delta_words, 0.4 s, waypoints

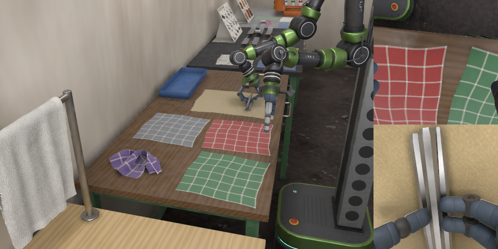R 296 726 1693, -3 100 1, -96 -3 29, 9, tips 0 -14 128, 12 12 130, -12 12 130. L 291 602 1230, 0 100 0, -28 0 -96, 126, tips 0 75 145, 12 -74 147, -12 -74 147. Base. Camera 1585, -1 45 89, 100 3 0

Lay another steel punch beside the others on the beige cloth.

R left 1 down 1 tipaway 0 close 9t500507496i500496498m500495497 L right 1 up 1 away 1 tipaway 0 B500500500
